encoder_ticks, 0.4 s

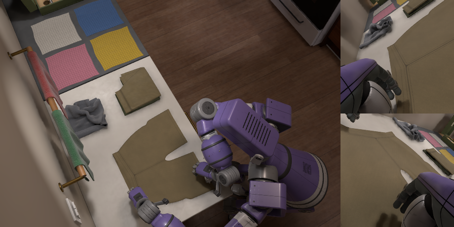R joints 149 -8 -94 121 -92 106 -28, 343 87 852, 0 0 -100, 89 -45 0, 44, tips 15 18 124, 21 77 125, 4 76 125, -12 77 122. L joints 113 56 -63 91 90 -70 -13, 606 231 858, 0 0 -100, -71 71 0, 43, tips 15 -18 124, 21 -76 125, 4 -76 125, -12 -77 122. Torso joints 246. Base. Camera 420 530 2415, 7 -43 -90, -99 -15 0
3738,1958,974,3423,1006,3258,1735,44,15,18,124,21,77,125,4,76,125,-12,77,122,3334,2688,1336,3084,3076,1256,1895,43,15,-18,124,21,-76,125,4,-76,125,-12,-77,122,246,0,0,2048

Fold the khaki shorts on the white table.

3721,1839,968,3331,1034,3273,1819,44,15,17,124,21,76,125,4,77,125,-12,77,122,3304,2681,1338,3059,3095,1271,1822,44,15,-17,124,21,-76,125,4,-77,125,-12,-77,122,246,0,0,2048
